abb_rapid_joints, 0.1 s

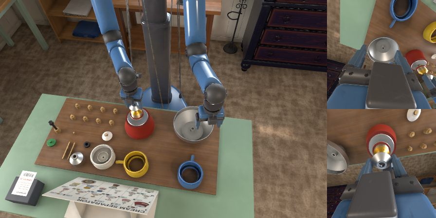R joints -30 12 93 0 -106 30, 451 -1 228, -1 0 -100, 0 -100 0, 57. L joints 18 23 89 0 -112 -3, 541 361 290, 0 0 -100, 24 -97 0, 83. Torso joints 844. Base. Camera 1067 293 1197, -53 -13 -84, -18 98 -4
T_ROB_R: MoveAbsJ [-29.9,12.4,93.2,0.3,-106.0,30.1], vmax, fine, tool0;
T_ROB_R: g_MoveTo 56.8;
T_ROB_L: MoveAbsJ [17.5,22.7,89.5,0.2,-112.1,-3.5], vmax, fine, tool0;
T_ROB_L: g_MoveTo 82.8;
Set_torso [843.9];
Set_base [0.0,0.0,0.0];

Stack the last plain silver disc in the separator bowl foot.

T_ROB_R: MoveAbsJ [-29.8,11.8,89.3,0.3,-101.3,30.0], vmax, fine, tool0;
T_ROB_R: g_MoveTo 47.1;
Set_base [0.2,0.1,0.0];
